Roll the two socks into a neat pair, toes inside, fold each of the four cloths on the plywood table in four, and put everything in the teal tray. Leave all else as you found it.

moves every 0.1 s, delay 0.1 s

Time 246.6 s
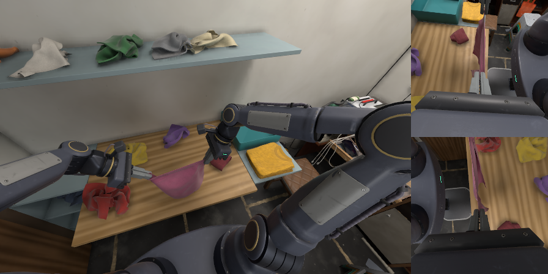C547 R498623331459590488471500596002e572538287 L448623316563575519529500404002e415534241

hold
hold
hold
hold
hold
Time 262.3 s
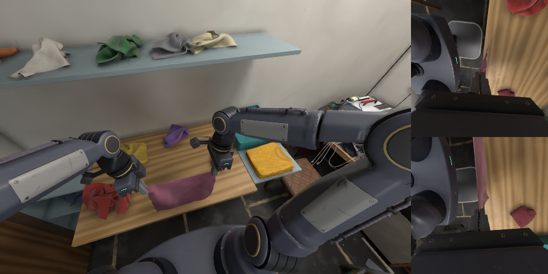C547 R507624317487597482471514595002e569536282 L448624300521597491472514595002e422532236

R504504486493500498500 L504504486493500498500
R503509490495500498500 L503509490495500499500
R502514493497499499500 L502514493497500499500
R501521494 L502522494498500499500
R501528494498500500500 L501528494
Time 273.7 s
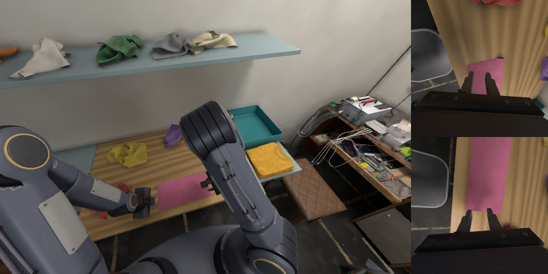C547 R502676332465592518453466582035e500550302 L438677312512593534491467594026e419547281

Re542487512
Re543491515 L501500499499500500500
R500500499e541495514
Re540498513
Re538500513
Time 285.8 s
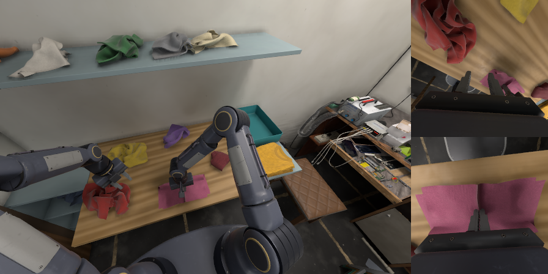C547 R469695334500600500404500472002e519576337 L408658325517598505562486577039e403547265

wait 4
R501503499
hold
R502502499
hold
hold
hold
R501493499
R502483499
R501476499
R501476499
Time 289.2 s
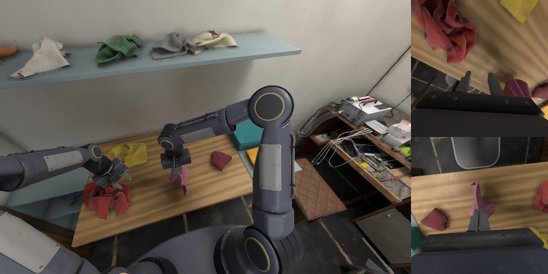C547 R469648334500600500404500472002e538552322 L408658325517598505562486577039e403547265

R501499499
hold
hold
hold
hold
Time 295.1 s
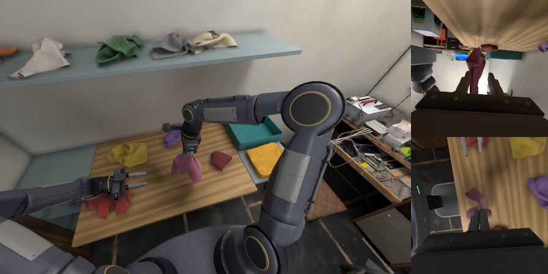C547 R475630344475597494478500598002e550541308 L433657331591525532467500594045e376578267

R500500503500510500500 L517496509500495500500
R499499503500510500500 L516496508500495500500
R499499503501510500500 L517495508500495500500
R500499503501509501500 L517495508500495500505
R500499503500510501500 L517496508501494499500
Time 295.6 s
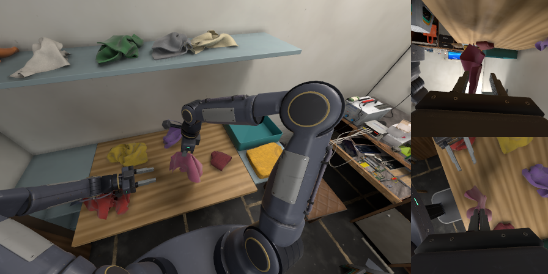C547 R475630346475597498495500600002e549541307 L440655335589525539460500592048e376577268

R500499503500510500500 L517496508501494499503
R499499503500510500500 L516496508500495500500
R500499502500509500500 L515495507500496500500
R501499502500506500500 L510497504500497500500
L505499501
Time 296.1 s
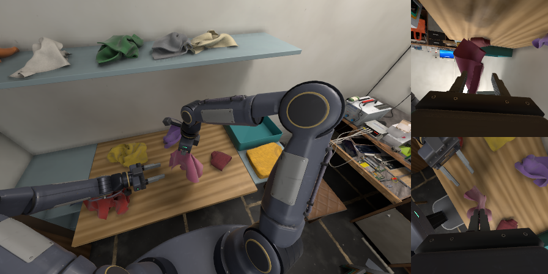C547 R474630348474597503512500599002e548540306 L448653340585524547451500587056e376578269

hold
hold
R501500499
hold
hold
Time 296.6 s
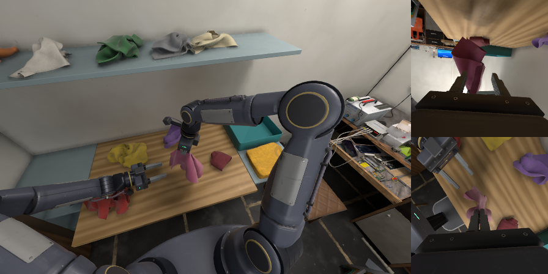C547 R474630348475597503514500599002e548540306 L450653341584524548450500587056e376578269

hold
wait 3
L509501505500500500497
L518503511500500500496
L521504513
L518504511
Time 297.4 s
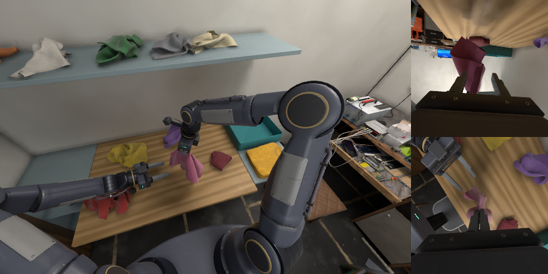C547 R474630348475597503514500599002e548540306 L453654343584524548451501587056e377580272

L514503507500500500496
L510502505
L505500502
hold
hold
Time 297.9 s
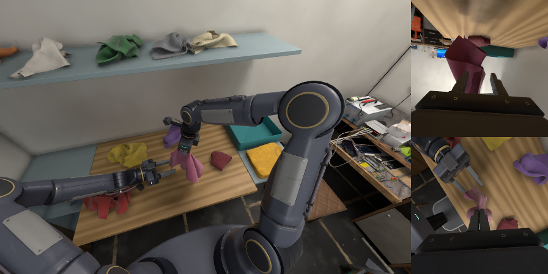C547 R474630348474597503514500599002e548540305 L459655347584524548451501587050e378584276

L500499499501500500490
hold
hold
hold
L501500499500500500490
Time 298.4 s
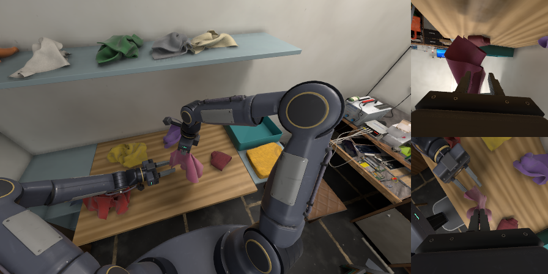C547 R474630348474597503514500599002e548540305 L459655347584524548451500587040e378584276

hold
hold
hold
L501499500500500501490
hold
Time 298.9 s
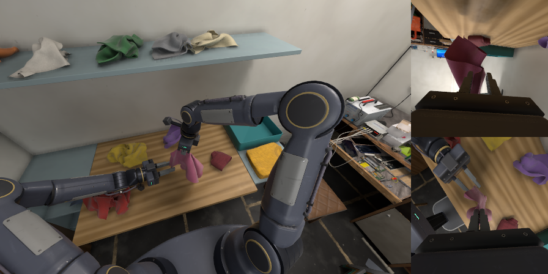C547 R474630348474597503514500599002e548540306 L459655347584524548451500587024e378584276

L501499499500500500500
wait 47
L500499499500500500490
hold
hold
hold
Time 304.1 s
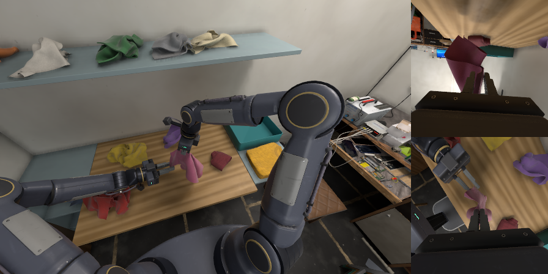C547 R474630348474597503514500599002e548540306 L459655347584524548451500587015e378584276

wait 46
L501500499500500500495
L501500499500500500495
L501499500500500500495
hold
L501499499
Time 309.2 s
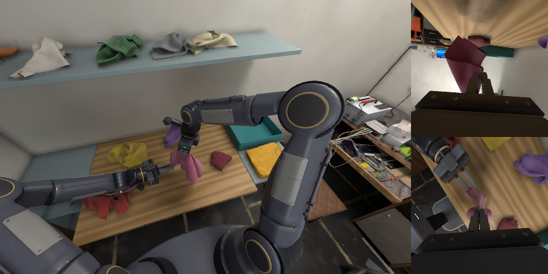C547 R474630348475597503514500599002e548540306 L459655347584524548451500587002e378584277

hold
hold
hold
hold
hold
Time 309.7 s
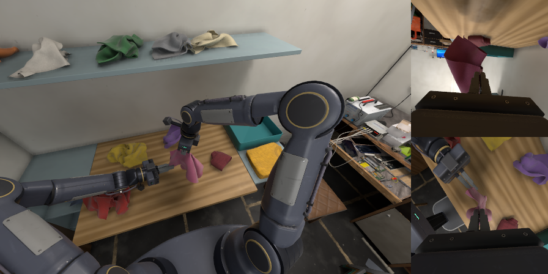C547 R474630348474597503514500599002e548540306 L459655347584524548451500587002e378584276

hold
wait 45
R503494500500498505500e512501500 L497492498498501505500
R506489501501495511500 L494484496495502510500
R509487502501494513500 L494480495494503513500
R508488502501494513500 L494481496494504512500
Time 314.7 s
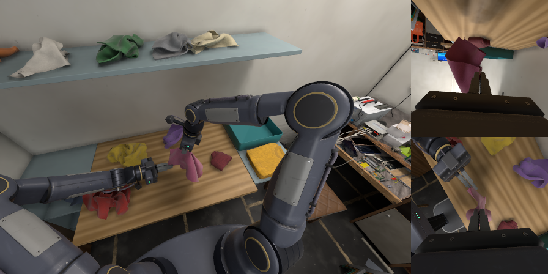C547 R475628348468595503511501599002e553540305 L458652347583531546452500588002e381576275

R506489503500494513500 L493481496494504512500
R505491502500494513500 L494482497495503512500
R506492502500494513500 L495481497495503512500
R506492502501494513500 L496482497494503512500
R506494502501494513500 L497481498494503512500
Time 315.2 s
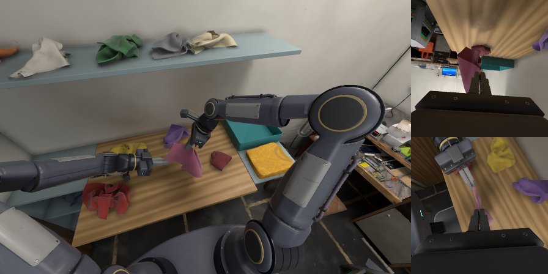C547 R478623350446584498499502600002e563541303 L454643345576553536457499590002e396555271

R506497501500494513500 L499482498494503512500
R505498501499494513500 L499482498495503512500
R505499501498494513500 L500482499495503513500
R504499502498494513500 L500482499496503513500
R504499502498494513500 L501482499496503512500
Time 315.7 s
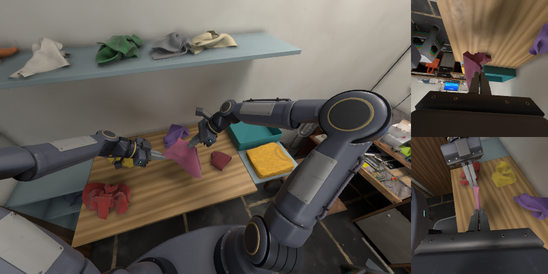C547 R481622351427567490487501599002e572547307 L453632345562574525463500593002e411542266

R504499501498494513500e518520516 L501481499496503513500
R504499501498495513500 L501482499496503513500
R504499501498495513500 L501482499495503513500
R503499501497494514500 L501482499495503512500
R503500501497494513500 L502482499496503512500
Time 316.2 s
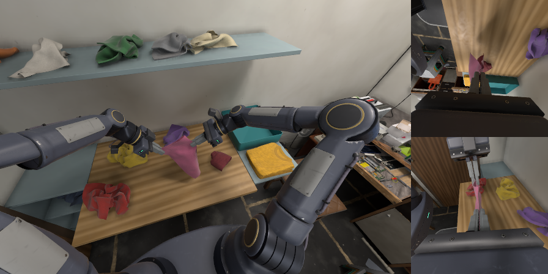C547 R483622353414547479477501597002e581558315 L453623345544588515468500595002e419538265

R503500501498495512500 L502483499496502512500
R502499500499497508500 L501489499497501508500
R501499499 L500496499
hold
hold
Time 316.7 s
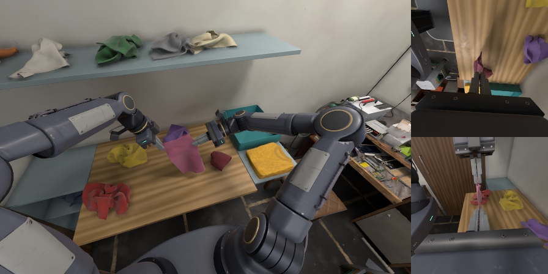C547 R484622353410534473471500596002e584565318 L454617345532594510470500596002e423537265

hold
hold
L499499498
R499500498
hold
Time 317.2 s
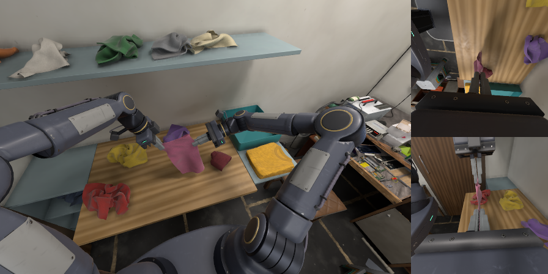C547 R484622353410534473471500596002e584565318 L454617344532594510470500596002e423537265

hold
hold
hold
hold
hold
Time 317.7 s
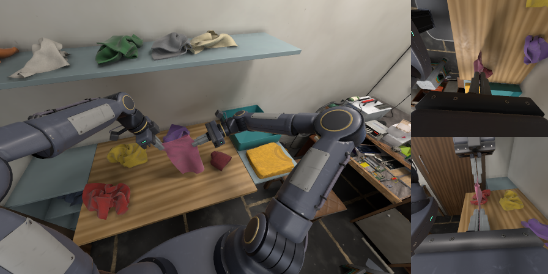C547 R484622353410534473471500596002e584565319 L454617344532594510470500596002e423537265

hold
hold
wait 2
R499499499500499500528
hold
hold
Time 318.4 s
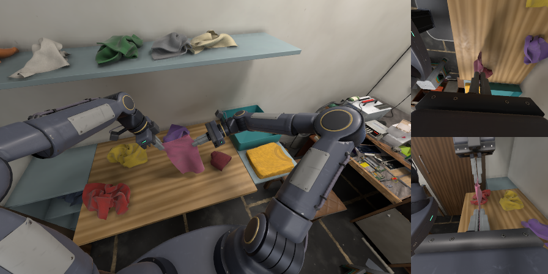C547 R483622353410534472471500596002e584565319 L454617344532594510470500596002e423537265

hold
hold
hold
R502499499500500500505
R507498501
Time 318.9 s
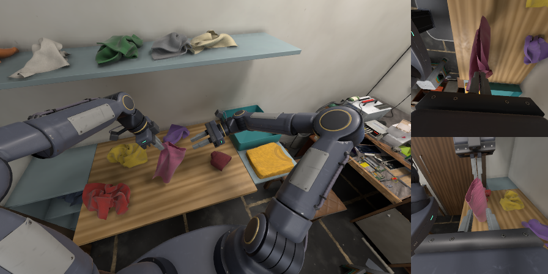C547 R484622353410534472470500596030e584565319 L454617344532594510470500596002e423537265

R513498503500501500505
R516498503
R516499503
R513502503
R509506502500499500503
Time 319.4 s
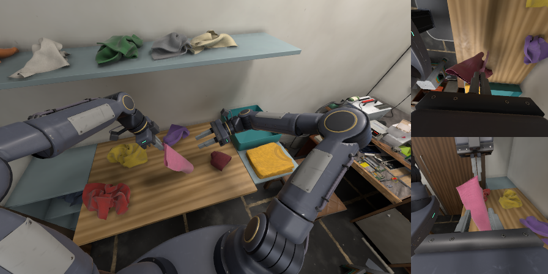C547 R491621355410534473471500596040e586564316 L454617344532594510470500596002e423537265

R507511500
R506515500
R504519500
R502518500
R501511500
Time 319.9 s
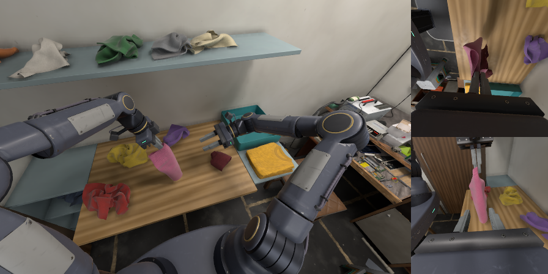C547 R494628356410534472470500596043e587568319 L454617344532594510470500596002e423537265

hold
hold
hold
hold
R499498498
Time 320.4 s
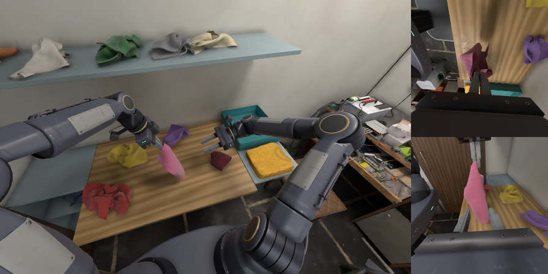C547 R494631356410534472471500596043e588570320 L454617344532594510470500596002e423537265

hold
hold
hold
hold
hold
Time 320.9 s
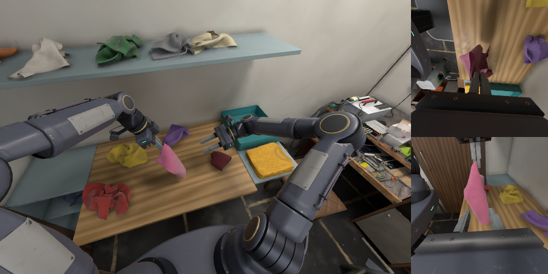C547 R494630356410534472471500596043e588569320 L454617344532594510470500596002e423537265

hold
hold
hold
hold
hold
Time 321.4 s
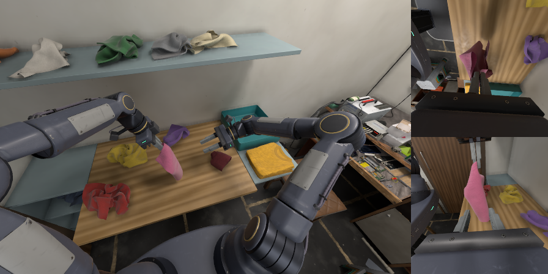C547 R494631356410534472471500596043e588569320 L454617344532594510470500596002e423537265

hold
hold
hold
hold
hold
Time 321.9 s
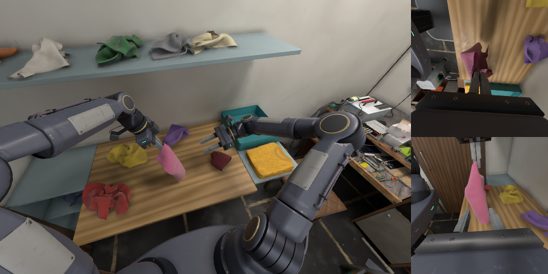C547 R494631356410534472471500596043e588569320 L454617344532594510470500596002e423537265

hold
hold
hold
hold
hold
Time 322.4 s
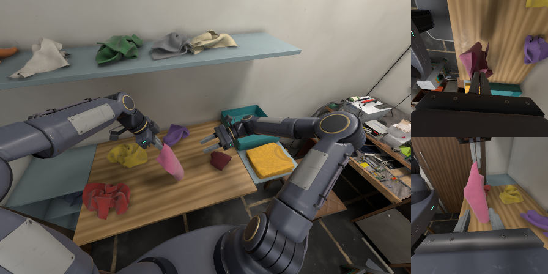C547 R494631356410534472471500596043e588569320 L454617344532594510470500596002e423537265

hold
hold
hold
hold
hold
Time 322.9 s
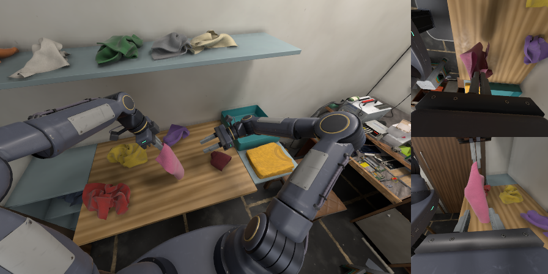C547 R494631356410534472471500596043e588569320 L454617344532594510470500596002e423537265

hold
hold
hold
hold
hold
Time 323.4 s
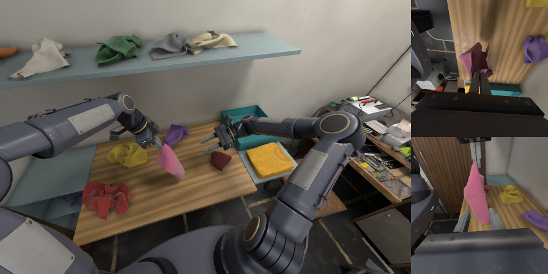C547 R494631356410534472471500596043e588569320 L454617344532594510470500596002e423537265

hold
hold
hold
hold
hold
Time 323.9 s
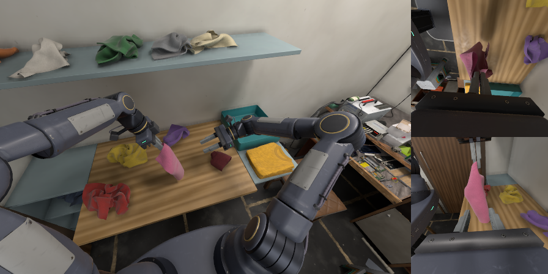C547 R494631356410534472471500596043e588569320 L454617344532594510470500596002e423537265

hold
hold
hold
R495499494501503499500 L494500497498495502500
R490500489501506498500 L489500496495489504500
R487500485500508498500 L487500495494485506500
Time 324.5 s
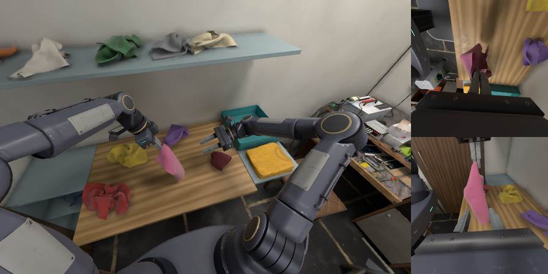C547 R493631355410535475473500596043e588569319 L452618344530595509466502594002e423537265

R487499486500508498500e502492490 L487500496494485506500
R488499486500507498500e502493490 L487500496494485506500
R488500487500507498500e501493492 L487500496493486506500
R487500486500507498500 L487500496493486506500
R487500486500508498500 L487500496493485506500
